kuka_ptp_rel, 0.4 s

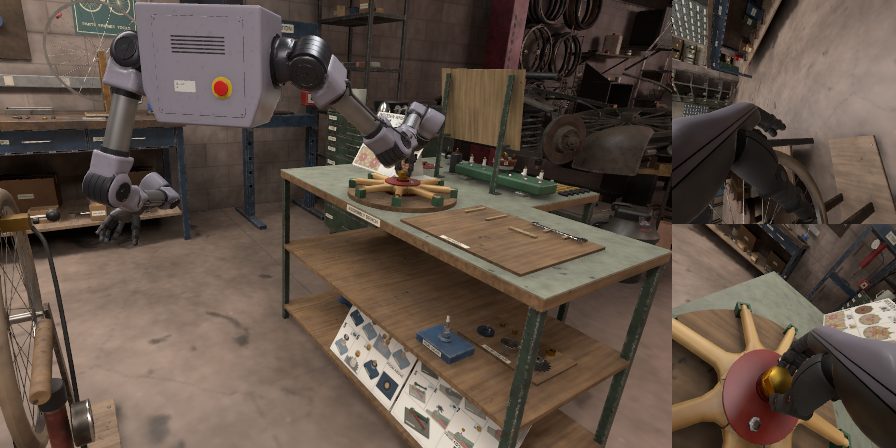R joints 32 38 74 61 -85 -47, 570 -485 897, -1 -1 -100, 76 65 -1, 33, tips 14 24 124, 23 72 125, 5 71 125, -11 40 61, -27 38 56. L joints -20 12 95 -24 -95 69, 189 445 667, -52 1 -85, -22 -97 12, 96, tips 15 12 123, 26 -105 124, 5 -106 125, -16 -106 122, -40 -102 103. Torso joints 433. Base. Camera -1030 -448 1232, 93 13 -33, 15 -99 4

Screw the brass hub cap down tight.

R: PTP_REL {A1 -9.66, A2 -6.22, A3 15.01, A4 -33.70, A5 6.54, A6 51.48}
R: GRIP(17.6)
R: SET_thumb({thumb_x 1.3, thumb_y 6.2, thumb_z -2.1})
R: SET_index({index_x -1.1, index_y -2.5, index_z -1.2})
R: SET_middle({middle_x 0.0, middle_y -3.1, middle_z -1.0})
R: SET_ring({ring_x -0.1, ring_y 1.0, ring_z -2.5})
R: SET_little({little_x -0.1, little_y 1.2, little_z -2.6})
L: PTP_REL {A1 0.05, A2 0.07, A3 -0.01, A4 0.06, A5 -0.02, A6 0.00}
